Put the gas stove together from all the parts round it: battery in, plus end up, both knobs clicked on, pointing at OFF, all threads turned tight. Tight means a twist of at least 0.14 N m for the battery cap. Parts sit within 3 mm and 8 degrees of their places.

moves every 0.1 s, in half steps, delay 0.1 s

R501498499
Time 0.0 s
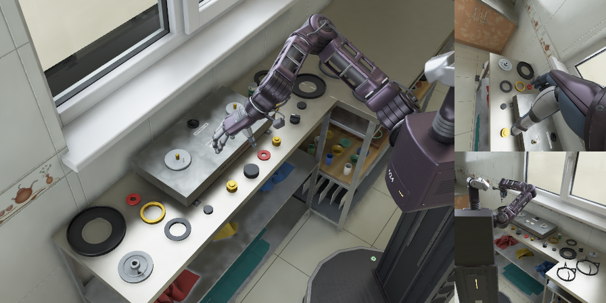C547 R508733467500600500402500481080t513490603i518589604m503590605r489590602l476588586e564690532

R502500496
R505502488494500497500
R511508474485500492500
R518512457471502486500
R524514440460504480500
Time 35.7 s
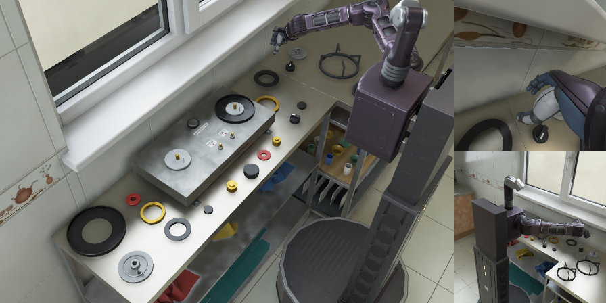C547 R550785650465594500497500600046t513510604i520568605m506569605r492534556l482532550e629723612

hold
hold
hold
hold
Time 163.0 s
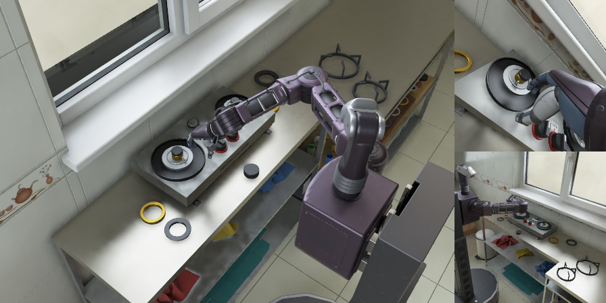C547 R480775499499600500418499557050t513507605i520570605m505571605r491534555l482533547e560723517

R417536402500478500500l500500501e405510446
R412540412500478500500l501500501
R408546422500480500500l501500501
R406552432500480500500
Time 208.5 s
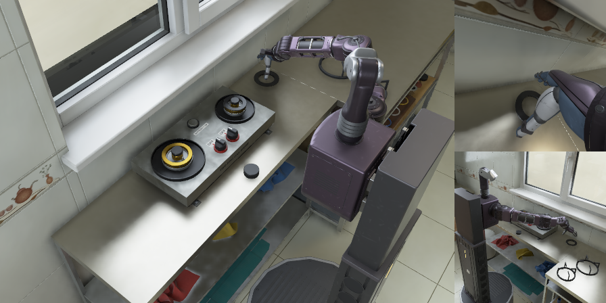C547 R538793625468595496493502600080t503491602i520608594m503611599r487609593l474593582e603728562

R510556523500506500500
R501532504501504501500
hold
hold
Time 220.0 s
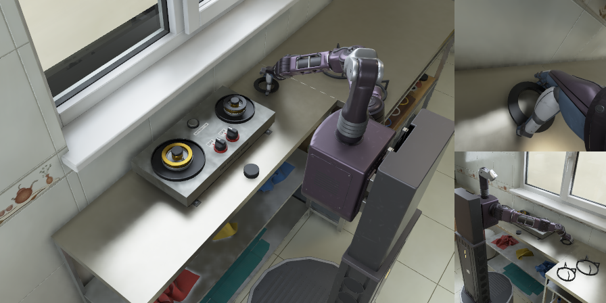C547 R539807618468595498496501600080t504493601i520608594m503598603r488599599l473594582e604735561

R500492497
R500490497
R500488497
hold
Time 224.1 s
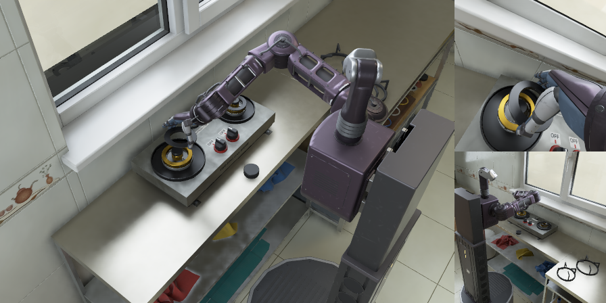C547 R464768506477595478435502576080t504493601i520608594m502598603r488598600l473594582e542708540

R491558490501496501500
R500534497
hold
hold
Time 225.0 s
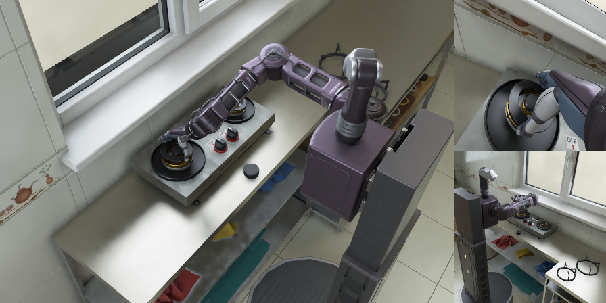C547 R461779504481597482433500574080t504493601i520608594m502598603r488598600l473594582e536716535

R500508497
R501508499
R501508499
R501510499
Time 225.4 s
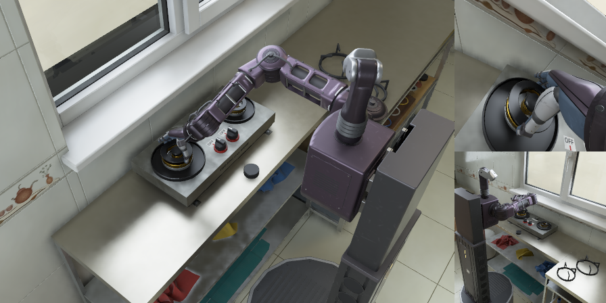C547 R461781504483597485433500574080t504493601i520608594m502598603r488598600l473594582e535717534

R501510499
R500510497
R500508497
hold
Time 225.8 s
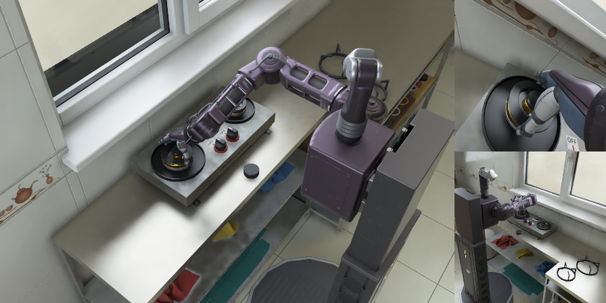C547 R461783504483597485433499574080t505492601i520608594m502598603r488598599l473594582e535718534

hold
hold
Rt497493499m500514495r498511494
Rt497494499m500518491r497517488
Rm500519489r497518487
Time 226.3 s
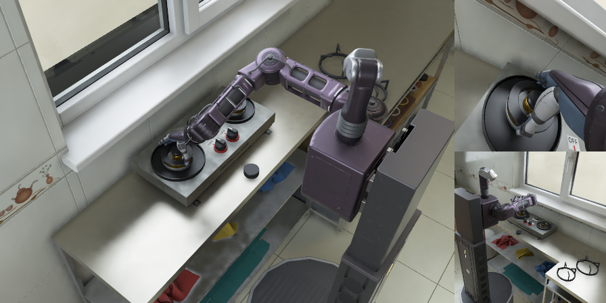C547 R461783504483597485433499574080t504492602i520608594m503600603r488600599l473594582e535718534

Rm500509495r499508494
R501500499m501499502r501497502
Rm501494505r502493506
Rr502494505
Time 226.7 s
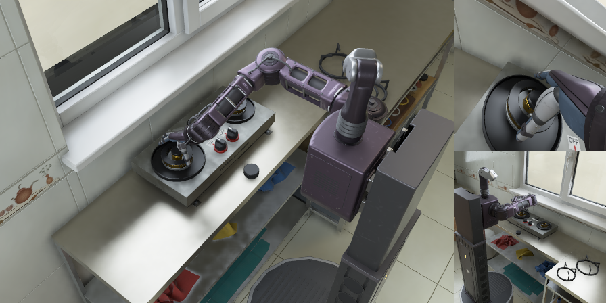C547 R461784504483597485433500574080t502487600i520608594m503617595r486615589l473594582e535719534

Rm500497502
hold
Rm500499501
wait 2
R500472497500498500500
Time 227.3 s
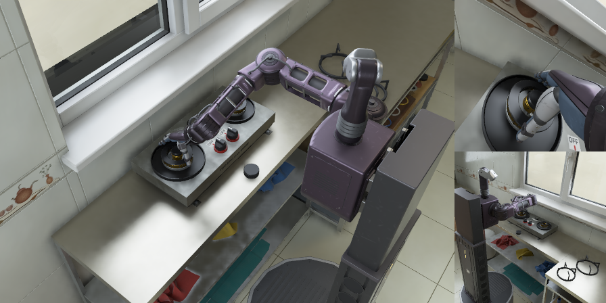C547 R461784504483597485433500574080t502487600i520608594m503611599r487609594l473594582e535719534

R504444496501492499500
R520424498504480499500e527440521
R543424499504466496500
R579442504504452496500
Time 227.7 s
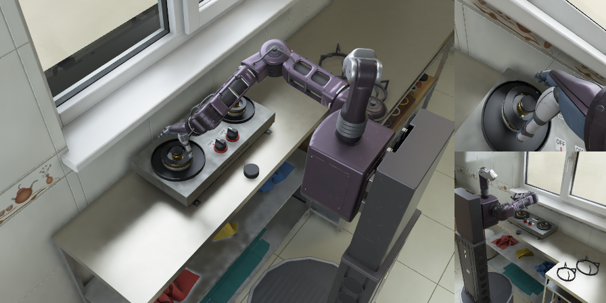C547 R464773504485598485426499568080t502487600i520608594m503611599r487609594l473594582e537713536

R609464507506440495500
R621484509509434495500
R621494509510430496500e609480564
R620500507510428496500e609484552
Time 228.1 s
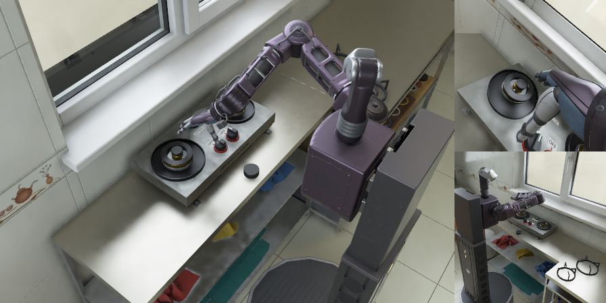C547 R488766506495599486404498527080t502487600i520608594m503611599r487609594l473594582e559704551

R619506506510428496500e608488542
R616520506511428498500e604498535
R610538506510428499500e595506527
R593568505508428500500
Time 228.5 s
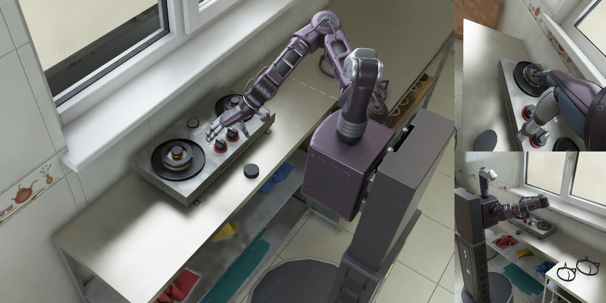C547 R508769508500600492401499485080t502487600i520608594m503611599r487609594l473594582e575702557

R574596501508430500500e542554519
R548610500508440503500e522582518
R530608500506450503500e509588513
R516590499504466502500e494564505
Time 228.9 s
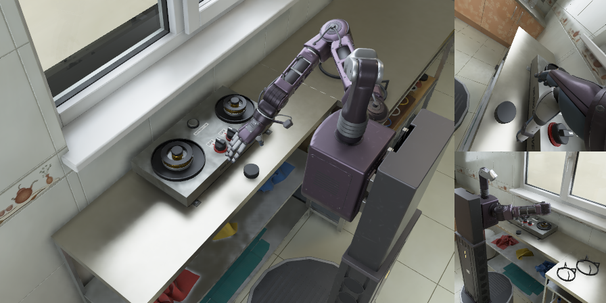C547 R522789509500600498420499441080t502487600i520608594m503611599r487609594l473594582e586717562

R507564499504480502500e490542501
R500532497
R500512497
R500502497500500500500
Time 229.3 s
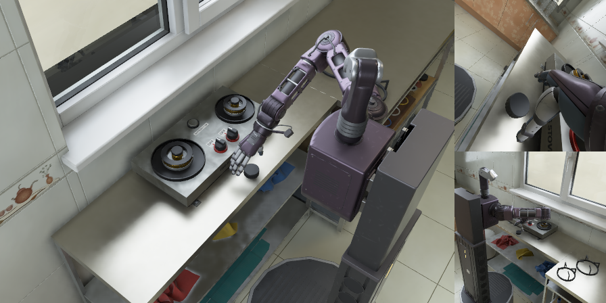C547 R523798509500600500425500434080t502487600i520608594m503611599r487609594l473594582e584722562

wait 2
Ri499499501m500499500
Rt502500501i497495504m500481506r500493504l500499501
Rt507501502i495488507m500450500r501465508l502485507
Rt508503502i494485508m501433477r503432489l507453503
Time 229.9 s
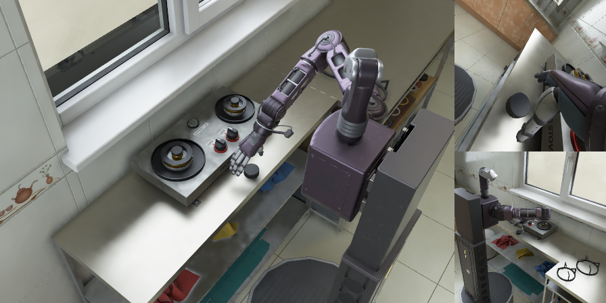C547 R523798509500600500425499434080t503487601i519605596m503600603r488605596l473593582e584722562

Rt509502502i495486506m502446459r504436463l509441479
Rm502474463r503461455l506456463
hold
Rm500499494l500499483
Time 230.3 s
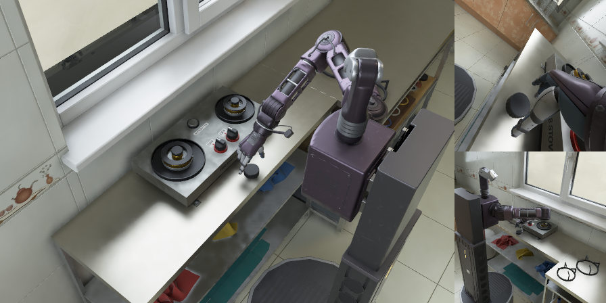C547 R523798509500600500425499434062t512489603i513589603m505537566r491534562l482532561e584722562

Rr500500496l500500497
Rl501500498
Rr500500499l501500498
hold
hold
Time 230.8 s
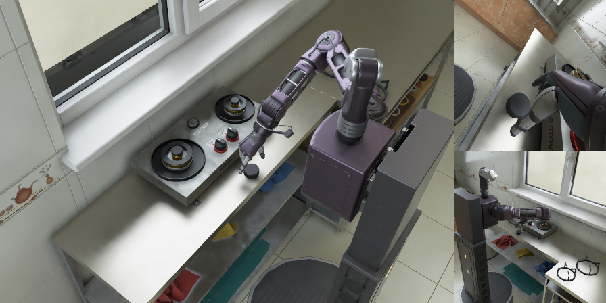C547 R523798509500600500425499434061t513489603i513589603m505537563r492534556l482532550e584722562

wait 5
R499502499t500510502i500489502
R499504499501498499500t500512502
R499504499t500508501i500490501
R499504499t500504500i500495500
R500506500t500502499i500498500
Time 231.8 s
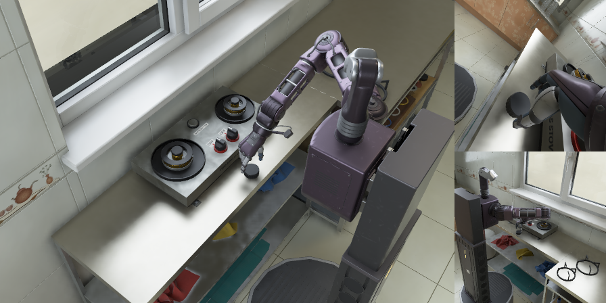C547 R522799509500600500426500433045t513499605i513577605m505537563r492534556l482532550e583722562

R501510499t500499500i500498500
R500514497t500506501i500493501m500500499r500500499
R500518497t500502500i499500500r500499500
R499518499i500502500r500499500
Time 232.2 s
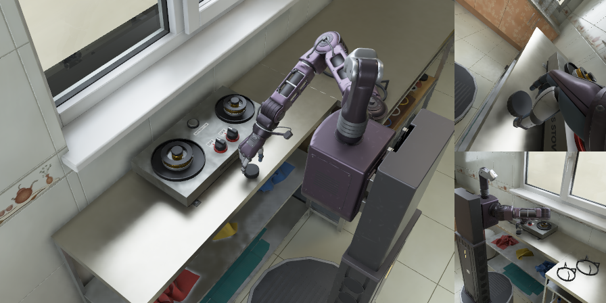C547 R523801509500600500426500433040t513502605i513573606m505537562r492534555l482532550e583724562

R499518499r500500501
R500516497m500500501
R500512497
hold
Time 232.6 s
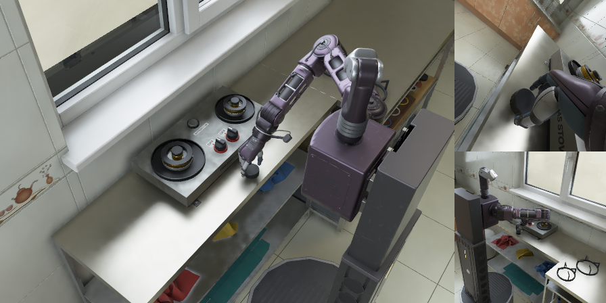C547 R523805509500600500426500433041t513503605i513576605m505537562r492534556l482532550e582727561

R499502499
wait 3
Rt500505500i500495500
hold
hold
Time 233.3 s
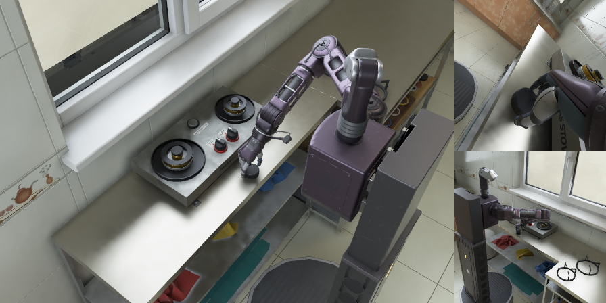C547 R522805509500600500426500433040t513503605i513575605m505537563r492534556l482532550e582727561

Rt500504500i500495500
Ri500495500
Rt500503500i500495500
Rt500503500m500500499r500500499
Rt500513499i501488499m500500497r500500498l500500498
Rt501521497i502480497r500500497
Rt501523497i502478496m500500497
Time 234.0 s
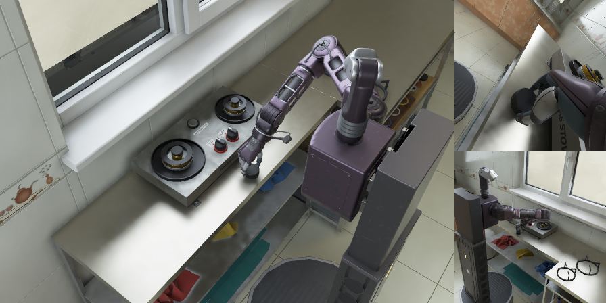C547 R522805509500600500426500433031t513509605i513568605m505537561r492534555l482532549e582727561

Rt501524496i502476495m500500497r500500498l501500498
Rr500500498
Rm500500497r500500498l501500498
R501486499r500500498l500500498
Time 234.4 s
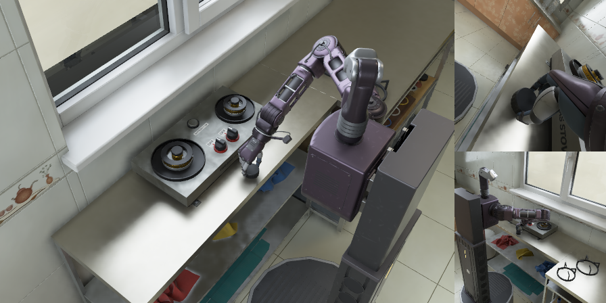C547 R522805509500600500426500433030t513510605i512568605m505537558r492534552l483533547e582727561

R501462499500504500500
R496432504500508500500t502524495m501500498r500500498l500500498
R487408509500516500500
R472398523500522500500e518432500
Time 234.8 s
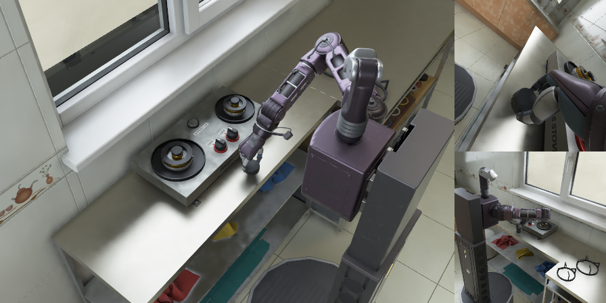C547 R522799509500600500424500435029t512510605i512568605m505537556r492533550l482533545e584723562

R456404537500526500500i503476495m500501498r500501498l500501499e510438496
R439414552500530500500e499446493
R431428557500532500500
R428442560500534500500
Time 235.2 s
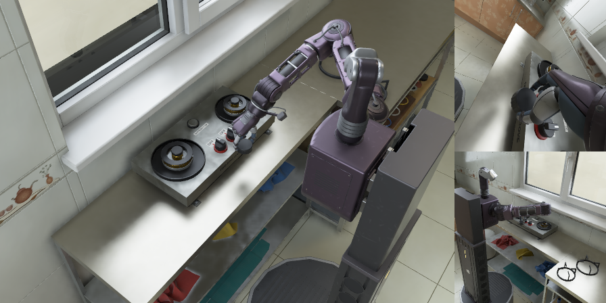C547 R515780516500600500414500449030t513510604i513568605m506538553r492534548l482533544e586711561

R431460555500532500500
R429484553500530500500
R422508557501530501500r499501499l500501499e447502489
R412528564503530500500e433512485
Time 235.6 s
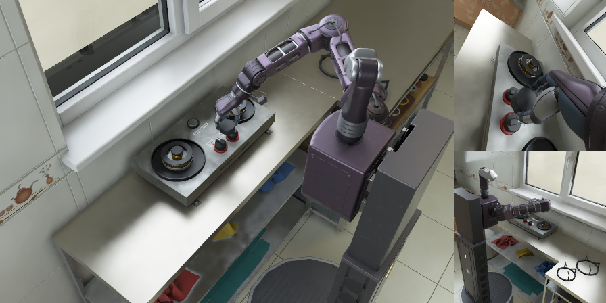C547 R500771528500600499405500469030t513510604i513568605m506538553r492534548l482534544e581707560

R409536566503528500500e431522484
R412536564501526501500e433534482
R418534561501522501500e436538480
R435530548501516501500e447534480
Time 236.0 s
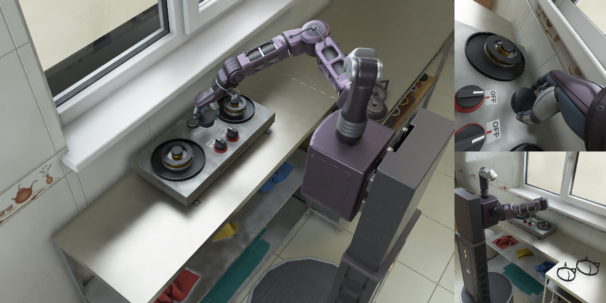C547 R483777541501600499401501488030t513510604i513568605m506538553r491535547l482535543e568711557

R459528529501510501500
R480520513
R493510504
hold
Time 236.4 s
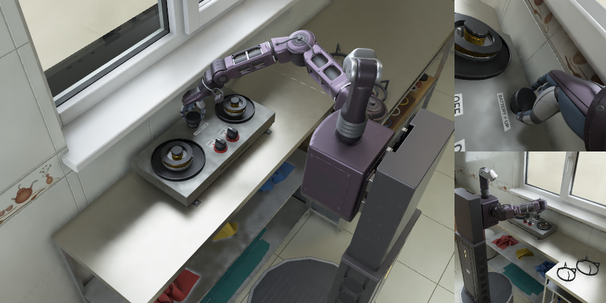C547 R473783549500600499400500496030t513510604i513568605m506538553r491535547l482535543e559718554

hold
hold
R500502497503500500500
R499506499
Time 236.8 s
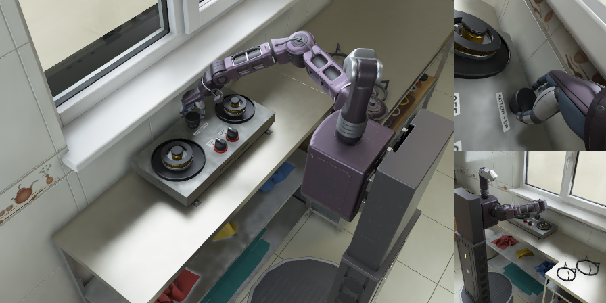C547 R473783549500600499400500496030t513510604i513568605m506538553r491535547l482535543e559718554

R499508499
R500510497
R500510497
R500512497
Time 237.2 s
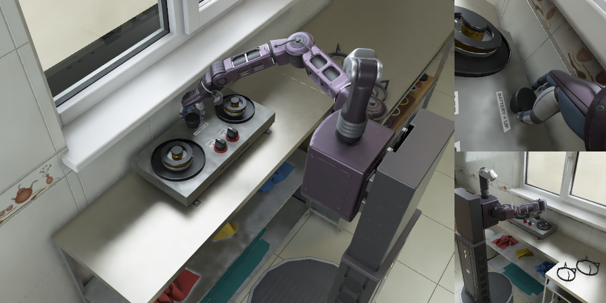C547 R473785549500600500400500496030t513510604i513568605m506538553r491535547l482535543e559719553

R500508497
R500504497
hold
hold
R500502497500512500500
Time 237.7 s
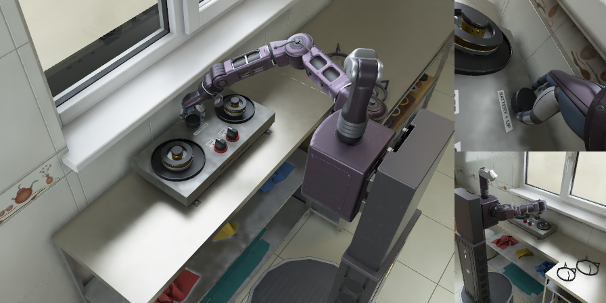C547 R473786549500600500400500496030t513510604i513567605m506538553r491535547l482535543e558719553

R500502497500526500500
R502502496500548497500e492482494
R501502499500564497500
R500502497500582500500
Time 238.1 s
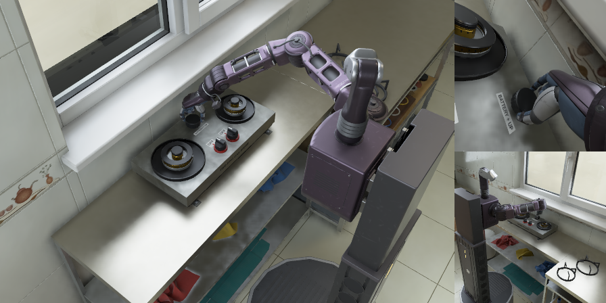C547 R473786549500600500401500512030t512510604i513568605m506538553r491535547l482535543e558717553

R500502497501594501500
R500502497501596501500t504524496r500501500l500501500
R500502497501590499500
R500502497501566499500
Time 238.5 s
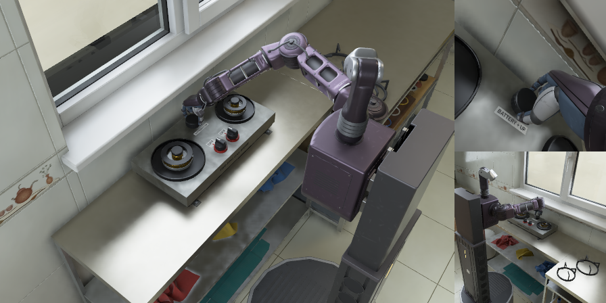C547 R473786549500600500430500571030t512510604i513567605m506538553r491535547l482535543e550717548

R500502497501534499500
R500502497500510500500
hold
hold
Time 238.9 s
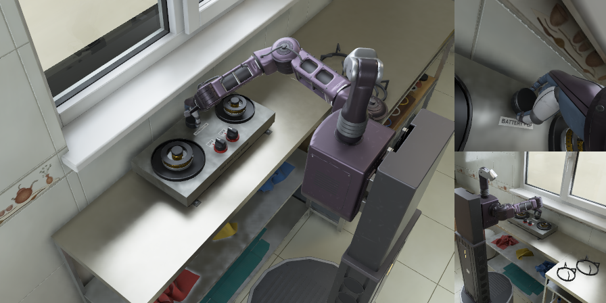C547 R473787549500600501447500585030t513510605i513567605m506538553r491536547l481535543e547718546

R497502497t502517498i501484498e496494496
R497502494499500499500t500505500i500495500
R502502490t500499500i500501500
R508502488t501497500i501503500
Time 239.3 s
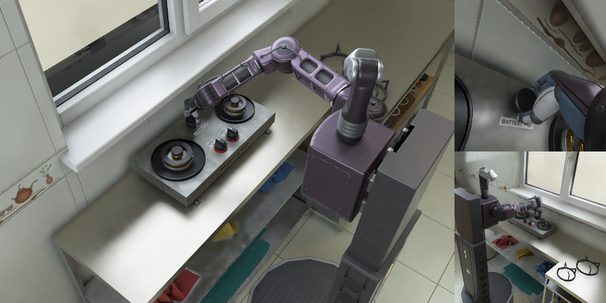C547 R473787549500600500447500585031t512509605i512568605m506538553r491536547l481535543e547717545

R512502486t501494500i501504500
R516500485t501492500i501506500m500499504r500499504l500500502
R526500490t500495500i500504500m500500505r500499503l500499503
R534502493m500500505r500498506l501498505
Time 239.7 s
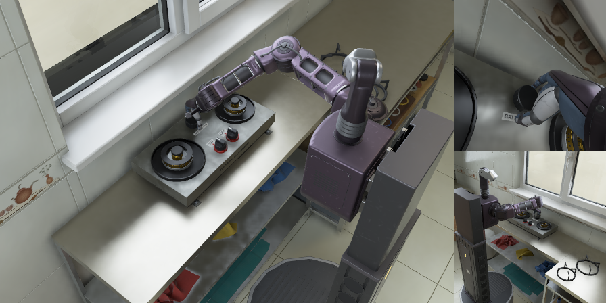C547 R475787547500600500447500585043t513503605i513580605m506537555r491535549l481535544e549716547

R539502486i499496501m500500505r500499504l500499503
R538500474i500494501m500499504r500499504
R525500459t500501500i500491502m500499503l501499502
R508500449i502489502m500500502r500500502l501499503
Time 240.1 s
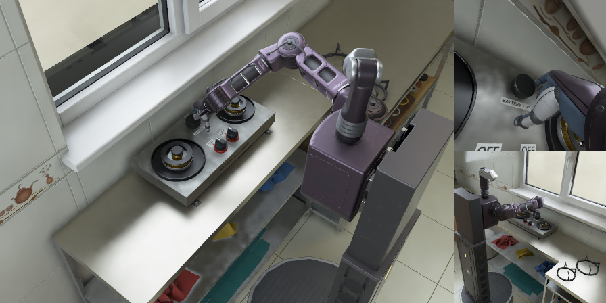C547 R483787545500600500447500585046t513502605i510584604m506537561r491534554l481534547e552716549

R487500447i504488502l500500501e475494482
R467500449i505488502l500500501e463488471
R447502462i505494501e461494468
R444504489i504503501e469504474
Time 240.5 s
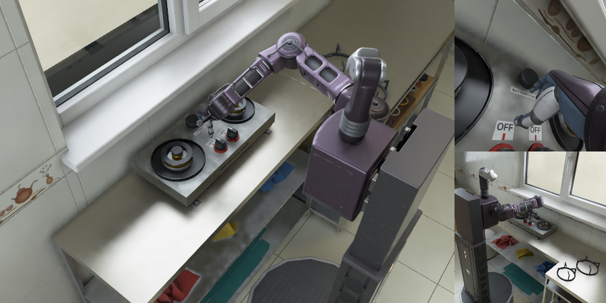C547 R481787536500600500448500585037t513503605i512568606m506537562r491534555l482533549e546714544

R457504515i502505500
R469502528i501507500
R484500539i500509499
R496500544i498510499
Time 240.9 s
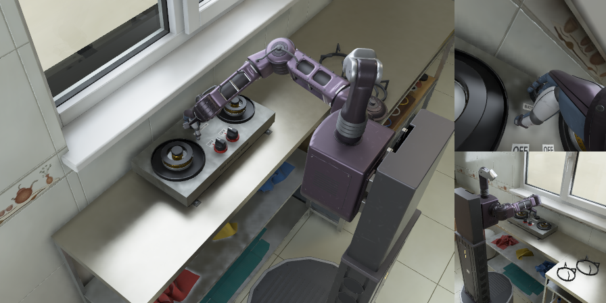C547 R472787538501600500446501584037t513503605i516569606m506537562r491534556l482533550e543716542

R515500543i497509499
R532500536i495505499
R543498518i496501500
R547500501i497497500e530486521
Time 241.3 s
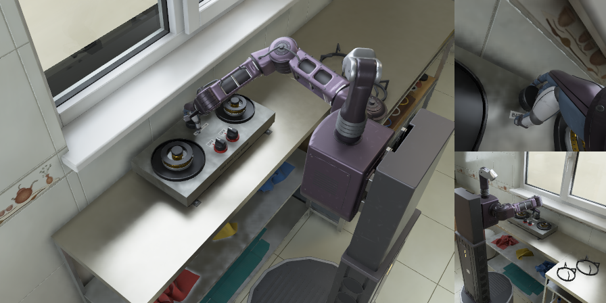C547 R475788546501600500447501584044t513503605i514583605m506537562r491534556l482533550e549716547

R542500484i498494500e519484512
R533498468i499492501e508480503
R517498453i500491501e493484493
R500498446i502490502
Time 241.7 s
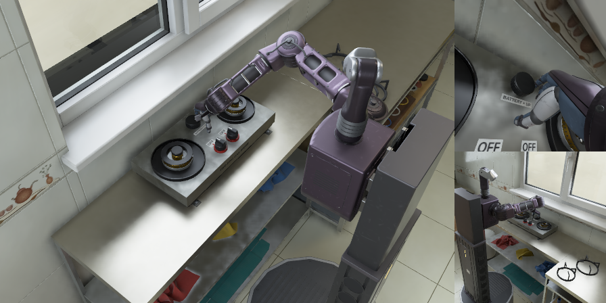C547 R484788544501600500448500585045t513503605i509583604m506537562r491534556l482533550e551713548

R476500446i503490502
R457500455i504493501
R446504479i503502501
R450504502i503506500
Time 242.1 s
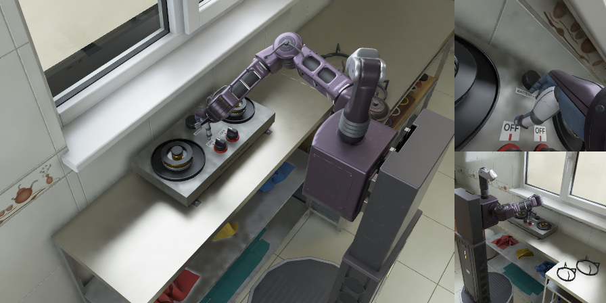C547 R479788535501600500447500585037t513503605i512568606m506537562r491534556l482533550e545714543

R461502522i501508500
R471500534i500511500
R486500545i499514499
R500500551i499514499
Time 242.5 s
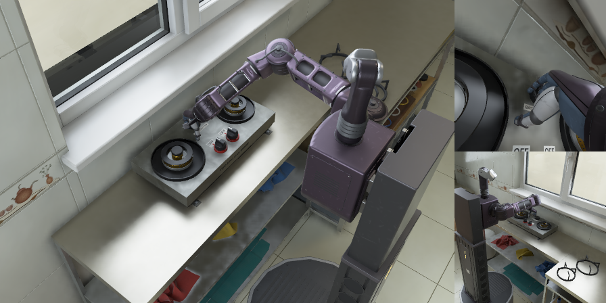C547 R472788538501600500446501584037t513503605i516568606m506537562r491534556l482533550e543716542

R509500554i496515498
R510500550i495513498
R506498527i496503499
Ri499496500
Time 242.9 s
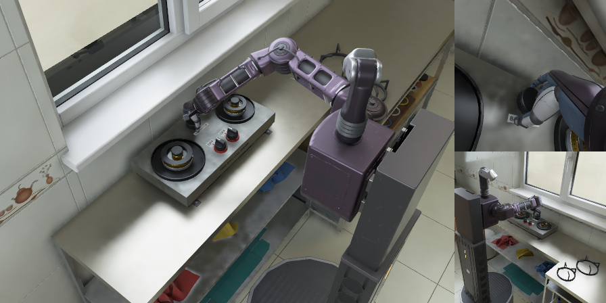C547 R473788548501600500447501585044t513503605i513583605m506537562r491534556l482533550e546717545

Ri500493501
hold
hold
Rt500504500i500495500
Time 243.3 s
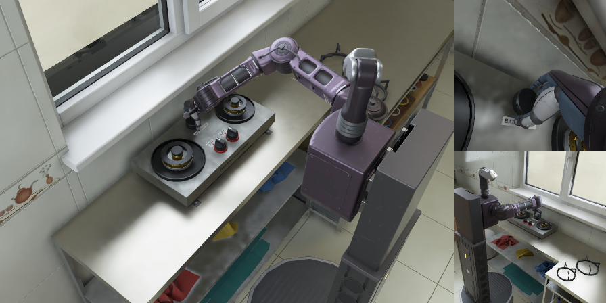C547 R473788549501600500447501585042t513503605i512577605m506537562r491534556l482533550e546717545

R500500497500502500500
Ri500496500
Rt500503500i500496500
Rt500503500i500495500
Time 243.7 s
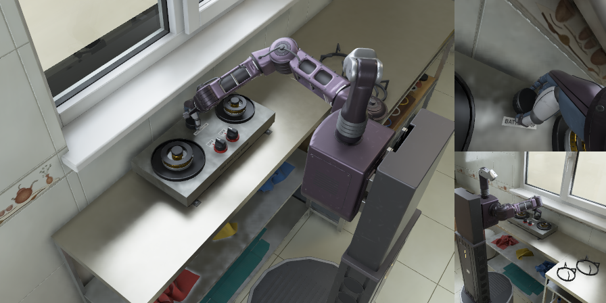C547 R473788549501600500447501585035t513507605i512572605m506537562r491534556l482533550e546717545

R500498497500502500500t500503500
R500498497500508500500t500499500i500499500
R500498497500514500500t501507500i501492500m500500499r500500499
R500498497500518500500t501516499i501484498m500500497r500500497l500500498
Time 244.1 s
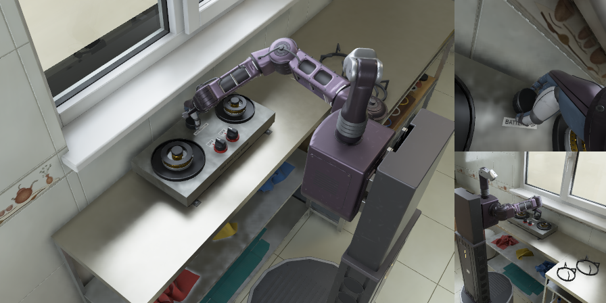C547 R473788549501600499452501588033t512507605i513569606m506537562r491534555l482533550e545718544

R500498497501518501500t502524497i502477496l501500498
R500498497501520501500t503523496m500500497
R501498499500520500500t505524496i502477495m500500497r500500498l501501498
R501498499500516500500r500500498
